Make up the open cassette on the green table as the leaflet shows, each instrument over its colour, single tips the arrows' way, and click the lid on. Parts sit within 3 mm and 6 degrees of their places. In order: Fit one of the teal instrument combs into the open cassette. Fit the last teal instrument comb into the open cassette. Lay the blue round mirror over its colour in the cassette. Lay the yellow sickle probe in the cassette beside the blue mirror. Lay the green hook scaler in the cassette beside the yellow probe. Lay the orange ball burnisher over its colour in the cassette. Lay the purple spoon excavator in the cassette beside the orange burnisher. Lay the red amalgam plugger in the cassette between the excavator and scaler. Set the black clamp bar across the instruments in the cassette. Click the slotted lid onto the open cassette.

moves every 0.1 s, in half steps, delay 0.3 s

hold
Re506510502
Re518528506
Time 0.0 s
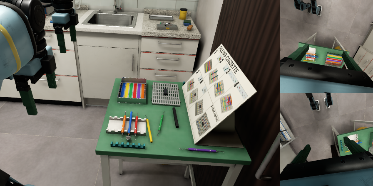C534 R438584365501600501506499600110e429545289 L433582448500600499506501600110e377543498

Re526540509
Re525540510
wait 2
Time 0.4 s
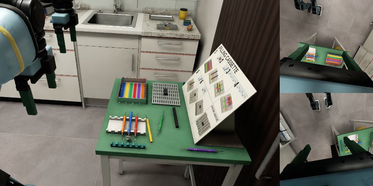C534 R438584365501600501506499600110e432550290 L433582448500600499506501600110e376543498

hold
B502501496
B507503485
B514506469
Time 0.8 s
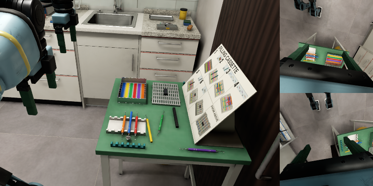C534 R438584365501600501506499600110e434553291 L433582448500600499506501600110e377543498

B522508454
B528510442
B532511434
B533512430
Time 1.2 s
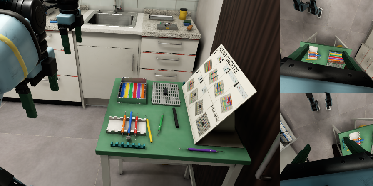C534 R443584359501600500514499599110e432553286 L444582442500600499514501599110e393543497

B533512429
B531511434
B527509443
B521507455
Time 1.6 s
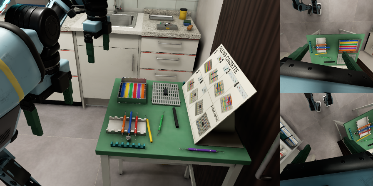C534 R454584343501600500534499594110e428553274 L472582425499600500534501594110e432543489

B514505469
B506503486
hold
hold
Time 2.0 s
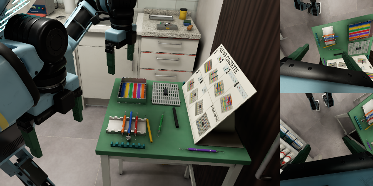C534 R460584331501600500547499588110e424553266 L489582408499600500547500588110e458543478

hold
hold
hold
hold
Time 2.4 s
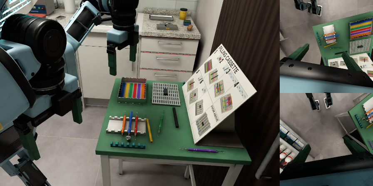C534 R459584331501600500547499588110e424553266 L488582409500600500547501588110e459543478

hold
L503528492500494500460
L510558483500488500460
L514588473500484500460
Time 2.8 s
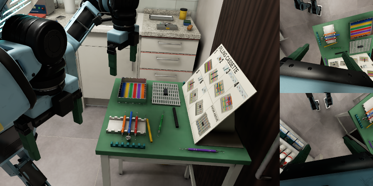C534 R459584331501600500547499588110e424553266 L489582409499600500547501588110e459543478

L518604469500482500460
L518614466500480500460
L518614466498478499473
L518614466500478497500
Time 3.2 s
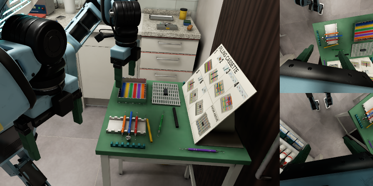C534 R459584331501600500547499588110e424553266 L491599404499600500537500593067e464544475

L518614466498478499500
L516608467498480499500
L517598470498482499500
L513580475500486500500
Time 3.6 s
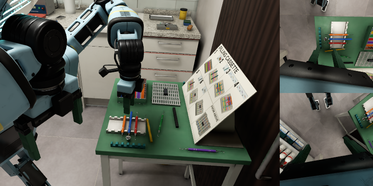C534 R459584331501600500547499588110e424553266 L495624396500600500522500598040e474544466

L510564480500488500500
L508544486498490499500
L504528491
L504512495
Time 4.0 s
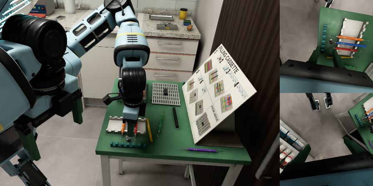C534 R459584331501600500547499588110e424553266 L497642391499600500511500599040e483546455

L501504498
hold
hold
hold
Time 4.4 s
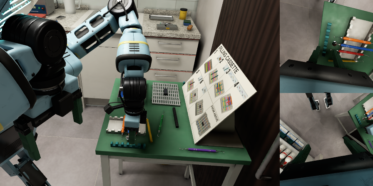C534 R459584331501600500547499588110e424553266 L498645390500600500508500600040e485546452

L504502495500494500478
L507504490500490500500
L508512493
L504522498e514516495
L500532500e517528500
L500538500e518528496
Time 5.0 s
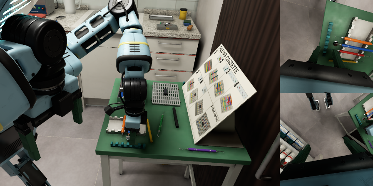C534 R459584331501600500547499588110e424553266 L499646389500600500504500600040e486547450

L500534500e514518491
L501522498e510510490
L500510500e504504498
hold
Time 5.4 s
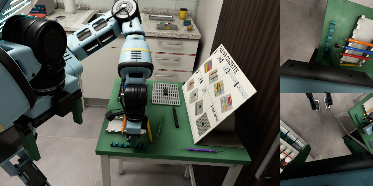C534 R459584331501600500547499588110e424553266 L499653389500600500504500600018e490552449

hold
L500500500500500500482
hold
hold
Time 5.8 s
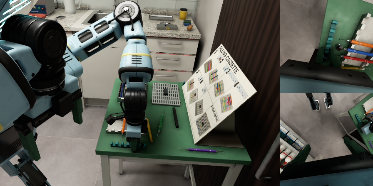C534 R459584331501600500547499588110e424553266 L499655389500600500504500600018e490552449

hold
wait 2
L500470500
L498440506
L499432532503500500500
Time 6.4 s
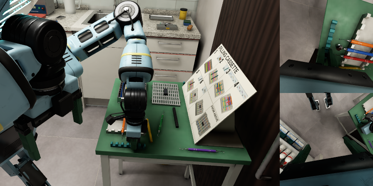C534 R459584331501600500547499588110e424553266 L499655389500600500504500600011e490552449

L498444563507500500500
L499464596512498501500
L501482614514498501500
L501492610513500502500
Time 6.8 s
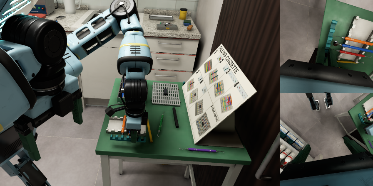C534 R459584331501600500547499588110e424553266 L499644393500600501504499600011e483549460

L499496596512500501500
L500498589512500501500
L500502584510500503500e452524549
L501502583509500501500e448482527
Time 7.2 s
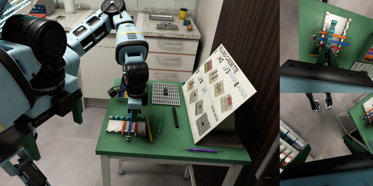C534 R459584331501600500547499588110e424553266 L499640415499600508504492600011e471558479

L499502586510498500500e445454512
L499504600512498501500e441448506
L500506616516498502500
L500506619516500502500
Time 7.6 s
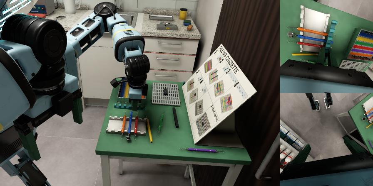C534 R459584331501600500547499588110e424553266 L499640433498599515504486599011e460557486

L501506610516500502500
L500506592512500501500
L500506574509498501500
L501504550507500500500
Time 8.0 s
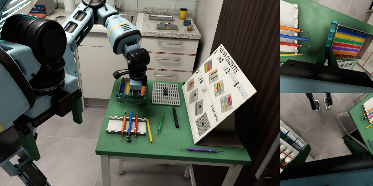C534 R459584331501600500547499588110e424553266 L499642456497597524504476597011e449548486

L501502533
L499502514503500500500
L499500504
hold
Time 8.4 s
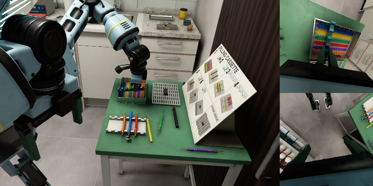C534 R459584331501600500547499588110e424553266 L499643470496595530504470595011e446546486

hold
hold
L500500500
hold
hold
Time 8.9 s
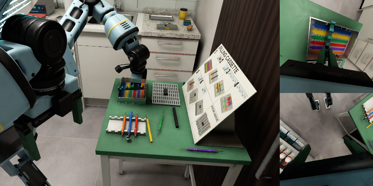C534 R459584331501600500547499588110e424553266 L498643472496595531504469595011e446546486

L500502500500500503500
L501504498500498507500
L504508498501496513500
L504510498499496514500
L505508496499498514500
L504508498501498513500
L504508498502498514500
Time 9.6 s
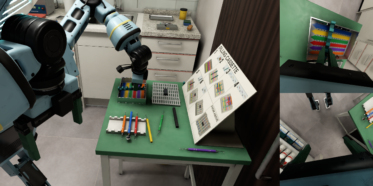C534 R459584331501600500547499588110e424553266 L499644471489594531504469595011e450549486

L506506499502498511500
L506504499
L504504501498500499500
L502506501499500492500
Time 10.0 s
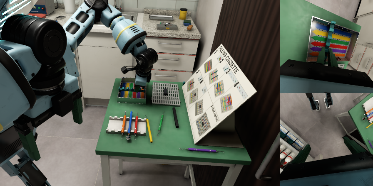C534 R459584331501600500547499588110e424553266 L500646471479593531506469595011e455553486

L500506500500500490500
L498504496
L498504496494500498500
L500506497480500500500
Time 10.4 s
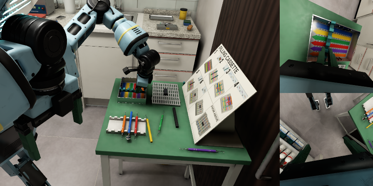C534 R459584331501600500547499588110e424553266 L500647471481593531505469595011e455553487

L501506498470500500500
L502506501467500501500
L500508500470500500500
L500510500477500501500
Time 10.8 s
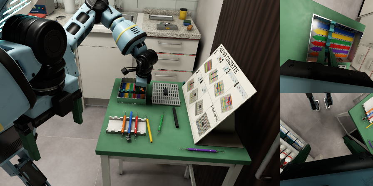C534 R459584331501600500547499588110e424553266 L500648470482596522504478597011e451553488

L500512500484500501500
L500512500492500501500
L499510502
L500510500
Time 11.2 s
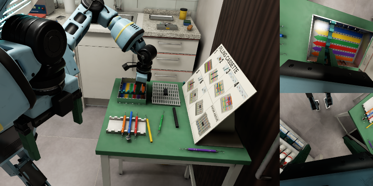C534 R459584331501600500547499588110e424553266 L500650471482598503504498600011e448555491

L500512500
L500512500
L500510500
L500506500
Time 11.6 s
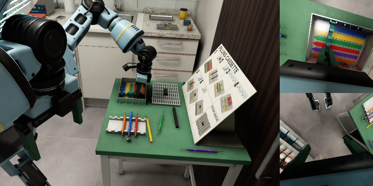C534 R459584331501600500547499588110e424553266 L500652471482598501504500600011e449556491

hold
hold
hold
L500502500500500500511
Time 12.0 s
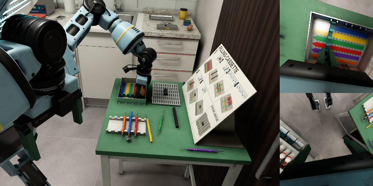C534 R459584331501600500547499588110e424553266 L500654471481598501504500600011e449557491

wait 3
L500498500
L504478501
L510448500498500499504
L519438504497488500500
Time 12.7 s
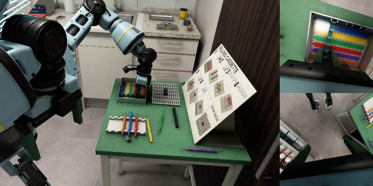C534 R459584331501600500547499588110e424553266 L500654471481598501504500600022e449557491

L527450510498470503500
L537470517496450505500
L545486523494436505500
L548494525492430507500
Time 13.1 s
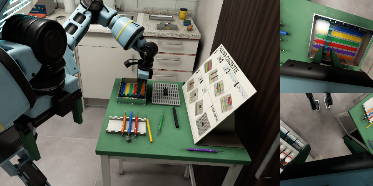C534 R459584331501600500547499588110e424553266 L503644471481598499498501600026e448555491

L548494525492430507500
L548494525495430506500
L552496528495430506500
L555498530494428505500
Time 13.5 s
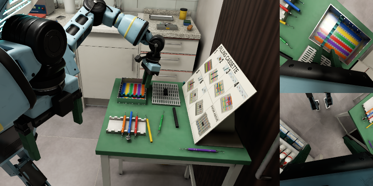C534 R459584331501600500547499588110e424553266 L513641476480597485452504588026e453559491

L558500532494430505500
L562500533494430505500
L567504537494430505500
L563506536495434504500
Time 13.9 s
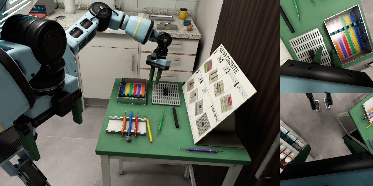C534 R459584331501600500547499588110e424553266 L524640483487595473414503551026e458566491

L554506532496440502500
L546504526496440499500
L543504522494438495500
L543504522495436494500
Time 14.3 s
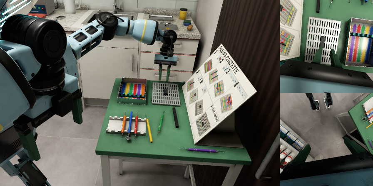C534 R459584331501600500547499588110e424553266 L537641490499594465400501504026e465576490

L544504525495436494500
L543504526495438494500
L543506529494438495500
L543506529495436496500
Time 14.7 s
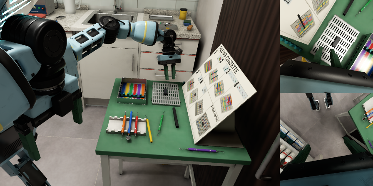C534 R459584331501600500547499588110e424553266 L547642495518592466409503459026e465576490

L546508529495436496500
L546506529495438494500
L545508530495438494500
L542508531494438495500
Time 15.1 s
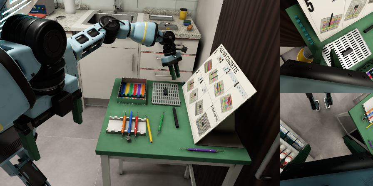C534 R459584331501600500547499588110e424553266 L556643501536590475438503422026e465577489

L540510529495442496500
L532508524497456498500
L521506515497470498500
L511502508500482497500
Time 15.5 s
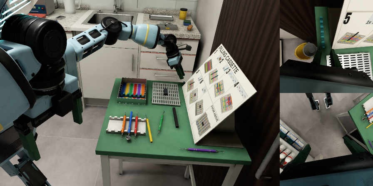C534 R459584331501600500547499588110e424553266 L565645508547588491479501402026e469578488

hold
L500500500500500500500
hold
hold
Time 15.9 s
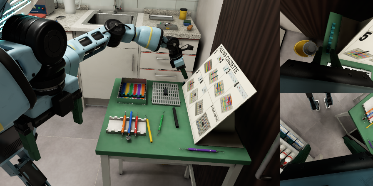C534 R459584331501600500547499588110e424553266 L569646511550587500499500400026e471578486

L500500500
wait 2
L509514491500502500500
L517528483500504500500
L519536484500504500500
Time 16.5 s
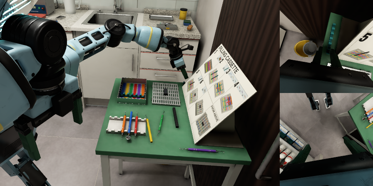C534 R459584331501600500547499588110e424553266 L569646511550587499498500400026e471579486

L521534488
L518528493500502500500
L512524497
L508516499
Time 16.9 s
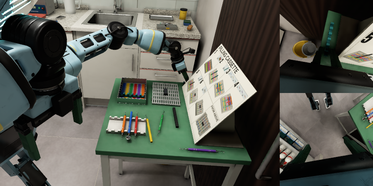C534 R459584331501600500547499588110e424553266 L572651508550587498496500400026e476582482

hold
hold
hold
L500500500498500499474
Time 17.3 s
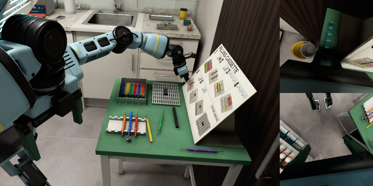C534 R459584331501600500547499588110e424553266 L574655508550587498495500400026e480584479

hold
L500500500500500500500
hold
hold
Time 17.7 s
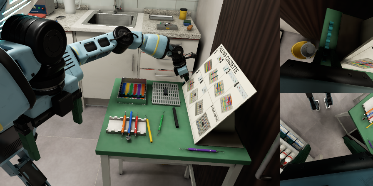C534 R459584331501600500547499588110e424553266 L574655508550586498495500400012e479584480

hold
L500472500
L497446500
L489444502
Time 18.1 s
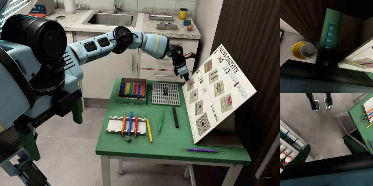C534 R459584331501600500547499588110e424553266 L574655508550586498495500400011e480584480

L480460503e472476522
L478470503e471474519
L479468502e472468514
L473474500e471462513
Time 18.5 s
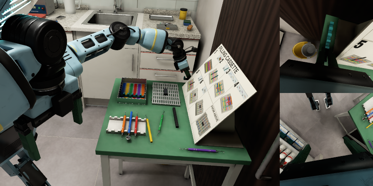C534 R459584331501600500547499588110e424553266 L572646508550587498495500400011e475579483

L463486500e468458514
L455494504
L454498506
L455498504
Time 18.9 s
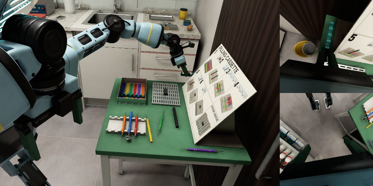C534 R459584331501600500547499588110e424553266 L567641508550586497495500400011e468571486

L442498502502500501500
L414496502
L390494499497500500500
L381496490490500503500
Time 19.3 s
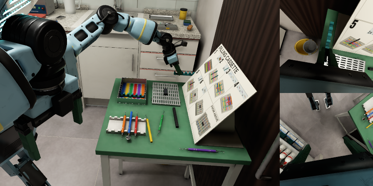C534 R459584331501600500547499588110e424553266 L556640508550586498495500400011e460562488

L382500478486500505500
L386504469484500505500
L388506463481500506500
L388506460481500506500
